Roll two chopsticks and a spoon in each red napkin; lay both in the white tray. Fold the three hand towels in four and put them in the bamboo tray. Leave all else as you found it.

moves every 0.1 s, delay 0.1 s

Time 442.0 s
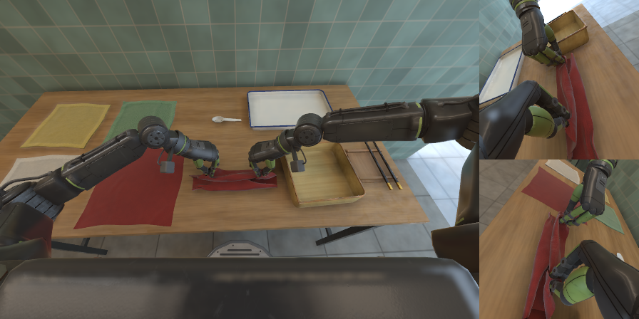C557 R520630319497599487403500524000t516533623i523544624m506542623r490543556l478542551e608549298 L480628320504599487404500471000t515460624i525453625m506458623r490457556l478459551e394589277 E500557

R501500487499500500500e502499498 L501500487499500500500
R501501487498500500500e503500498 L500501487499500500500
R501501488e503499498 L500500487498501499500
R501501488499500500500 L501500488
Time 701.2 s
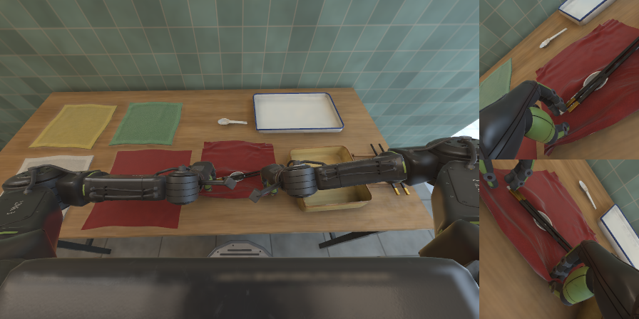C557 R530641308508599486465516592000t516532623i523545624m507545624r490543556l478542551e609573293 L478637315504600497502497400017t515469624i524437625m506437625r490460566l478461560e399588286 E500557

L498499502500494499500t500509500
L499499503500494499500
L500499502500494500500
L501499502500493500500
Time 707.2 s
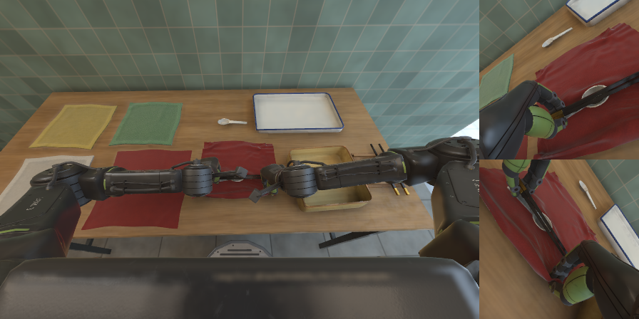C557 R530641308508599486465516592000t516532623i523545624m507545624r490543556l478542551e609573293 L483638320505600497512496401000t515459624i524444626m506447625r490460565l478461559e407591290 E500557

L492499501501505501500i499506498m500505498r500500497l501499497
L492499501501506500500m500504498r500500497
L493499500500506500500r500500497l500500498
L493499500500505501500r500500497l500500498
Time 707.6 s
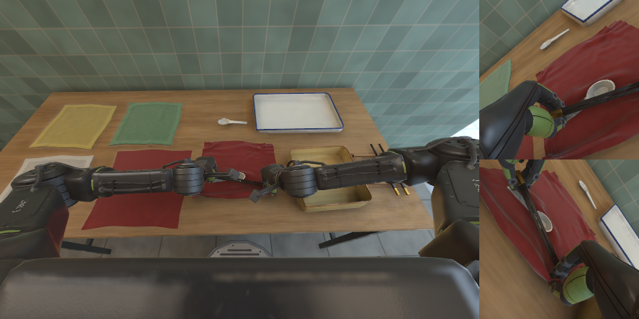C557 R530641308508599486465516592000t516532623i523545624m507545624r490543556l478542551e609573293 L479638320504600497502496400000t515457623i524445625m506448624r490460560l479460555e401587287 E500557

L494499500501504501500l500500498
L496499500r500499498l500499498
L498499500500501500500r500499498l500499498
hold
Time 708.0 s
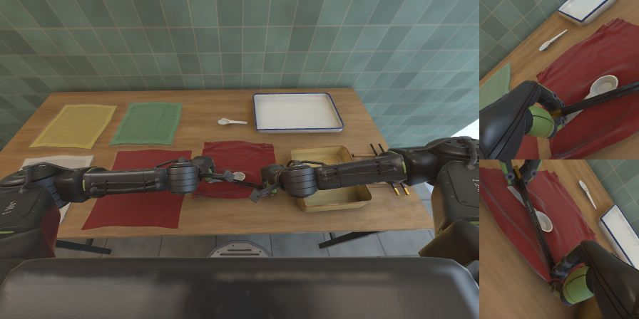C557 R530641308508599486465516592000t516532623i523545624m507545624r490543556l478542551e609573293 L477638321503600497498497400000t515457623i524445625m506449624r490460558l479460553e399586286 E500557

Lr500499499l500499499
Ll500499499
Lr499499499
L500499499500500499500r499499499
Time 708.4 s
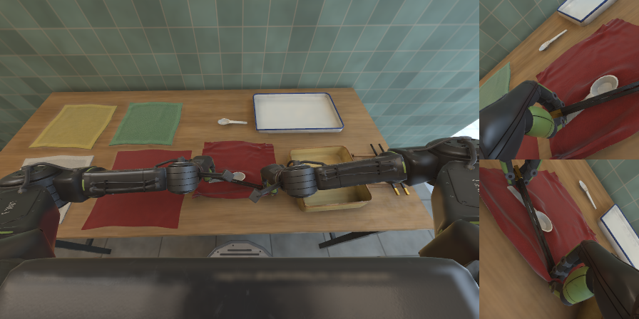C557 R530641308508599486465516592000t516532623i523545624m507545624r490543556l478542551e609573293 L477638321503600497498497400000t515457623i524445625m506449624r490459557l478458551e398586286 E500557

L499498499500499497500r500498499
L498498499500498496500
L498499499500496496500r500499500e498498498
L499499500500494498500
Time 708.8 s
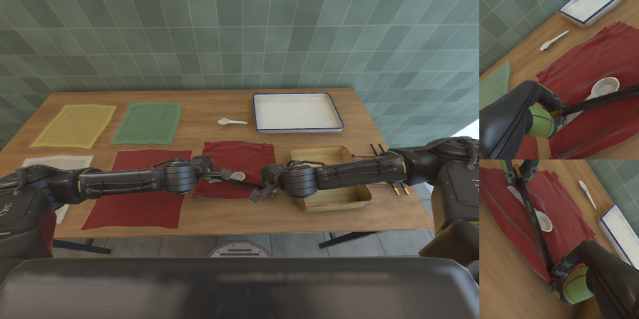C557 R530641308508599486465516592000t516532623i523545624m507545624r490543556l478542551e609573293 L477638321508600497500497400000t515457623i524445625m506449624r490457556l478458551e397586285 E500557

L500499501500493499500
L501499500500493500500t501493498
L500499500500493500500
L500499500500494500500
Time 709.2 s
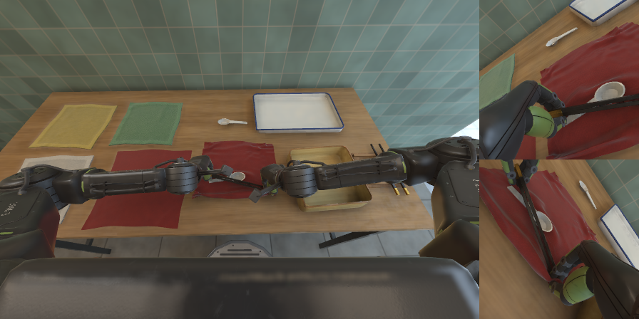C557 R530641308508599486465516592000t516532623i523545624m507545624r490543556l478542551e609573293 L477638321509600498511497401000t515456623i524446625m506449624r490457556l478458551e398587285 E500557

L500500500500494501500
L500500500500495502500t501493497
L500499500500497502500
L500499499
